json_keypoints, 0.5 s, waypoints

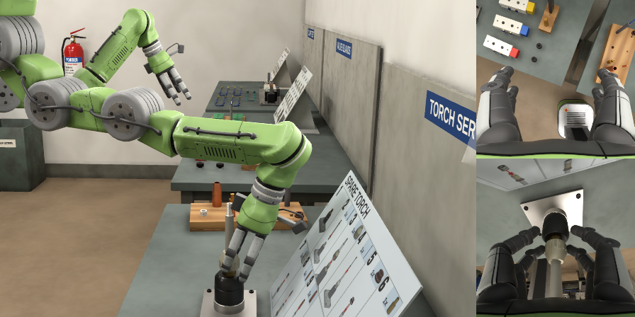R 484 -519 886, -28 17 -95, -51 -86 0, 47, tips 18 -31 147, 18 31 147, -18 25 147, -18 -25 147. L 535 273 1096, 46 0 -89, 0 -100 0, 126, tips 18 74 147, 18 -74 147, -18 -74 147, -18 74 147. Base. Camera 177 -1447 1363, 30 92 -26, 95 -31 1
{"right": {"points": [517.2, -538.7, 999.6, 500.8, -489.9, 886.2, 466.4, -547.3, 886.2], "thumb": [18.4, -31.5, 146.5], "index": [18.4, 31.4, 147.0], "middle": [-18.4, 24.5, 146.8], "ring": [-18.4, -25.2, 146.8]}, "left": {"points": [480.1, 272.7, 1202.2, 535.0, 199.7, 1095.5, 535.6, 345.8, 1095.9], "thumb": [18.4, 74.0, 146.6], "index": [18.4, -74.0, 146.6], "middle": [-18.4, -74.1, 146.5], "ring": [-18.4, 74.0, 146.6]}, "base": [0.0, 0.0, 0.000]}

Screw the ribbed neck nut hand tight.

{"right": {"points": [477.5, -564.9, 1000.5, 503.3, -520.8, 886.9, 437.8, -532.5, 887.0], "thumb": [18.4, -31.3, 146.5], "index": [18.4, 31.1, 147.0], "middle": [-18.4, 7.1, 140.8], "ring": [-18.4, -7.9, 141.1]}, "left": {"points": [479.8, 272.8, 1202.1, 534.8, 199.7, 1095.5, 535.4, 345.8, 1095.7], "index": [18.4, -74.1, 146.5], "ring": [-18.4, 74.1, 146.5]}, "base": [-0.1, 0.1, 0.000]}
